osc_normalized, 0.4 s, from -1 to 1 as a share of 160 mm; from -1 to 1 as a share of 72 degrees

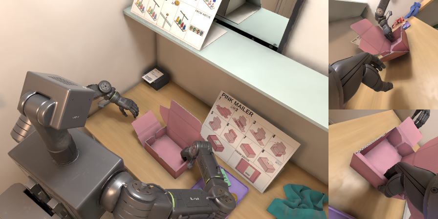R 493 -152 892, 1 -23 -97, 20 95 -22, 4, tips 12 30 103, 16 46 103, 3 48 103, -10 47 102, -23 48 91. L 529 235 944, 7 -27 -96, -26 93 -27, 43, tips 13 -11 105, 17 -67 105, 3 -68 106, -10 -68 102, -24 -70 92. Base. Camera -95 -419 2052, 53 37 -77, 57 -82 0

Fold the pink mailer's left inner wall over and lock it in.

[0.000, 0.000, 0.000, 0.000, 0.000, 0.000, 1.00, 0.000, 0.000, 0.000, 0.000, 0.000, 0.000, 0.000, 0.000, 0.000, 0.000, 0.000, 0.000, 0.000, 0.000, 0.000, -0.022, -0.262, 0.091, -0.001, 0.001, -0.050, -0.08, 0.000, 0.000, 0.000, 0.000, 0.000, 0.000, 0.000, 0.000, 0.000, 0.000, 0.000, 0.000, 0.000, 0.000, 0.000, 0.000, 0.000, 0.000]
